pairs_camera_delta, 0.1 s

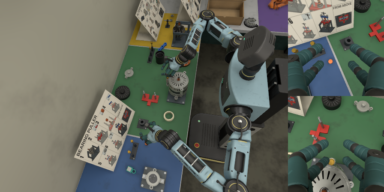R 137 -157 1184, -51 40 76, 1 -88 47, 25, tips 19 -21 131, 19 21 131, -19 21 131, -19 -21 131. L 17 194 992, -44 1 90, 61 -74 31, 47, tips 19 32 131, 19 -32 131, -19 -32 131, -19 32 131. Base. Camera 1198, -12 -46 -88

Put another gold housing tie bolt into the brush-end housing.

R: position x=-15 y=-42 z=+17 rotation rx=+1.0 ry=+2.4 rz=+5.4 grip=+1 thumb thumb_x=+0 thumb_y=+0 thumb_z=+0 index index_x=+0 index_y=+0 index_z=+0 middle middle_x=+0 middle_y=+0 middle_z=+0 ring ring_x=+0 ring_y=+0 ring_z=+0 | L: position x=+0 y=+0 z=+0 thumb thumb_x=+0 thumb_y=+0 thumb_z=+0 index index_x=+0 index_y=+0 index_z=+0 middle middle_x=+0 middle_y=+0 middle_z=+0 ring ring_x=+0 ring_y=+0 ring_z=+0 | base forward=+0 left=+0 turn_left=+0.0
